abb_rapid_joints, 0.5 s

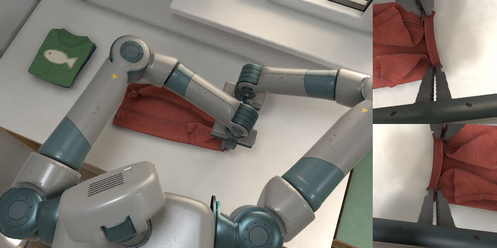R joints 101 46 -124 122 -98 60 88, 502 -234 17, 2 6 -100, 22 97 7, 7. L joints 90 -17 -107 96 89 -77 101, 375 -210 16, 1 7 -100, -21 -97 -7, 6. Torso joints 670. Base. Camera 12 -102 1163, 35 2 -94, 8 -100 0
T_ROB_R: MoveAbsJ [101.2,46.3,-124.1,121.6,-97.6,60.2,87.5], vmax, fine, tool0;
T_ROB_R: g_MoveTo 7.0;
T_ROB_L: MoveAbsJ [90.0,-17.4,-107.2,96.2,88.8,-76.8,101.4], vmax, fine, tool0;
T_ROB_L: g_MoveTo 5.6;
Set_torso [669.6];
Set_base [0.0,0.0,0.0];

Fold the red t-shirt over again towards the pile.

T_ROB_R: MoveAbsJ [104.3,44.8,-122.4,122.4,-93.4,63.8,87.6], vmax, fine, tool0;
T_ROB_R: g_MoveTo 6.6;
T_ROB_L: MoveAbsJ [92.4,-14.7,-104.0,100.2,90.1,-77.5,102.2], vmax, fine, tool0;
T_ROB_L: g_MoveTo 6.7;
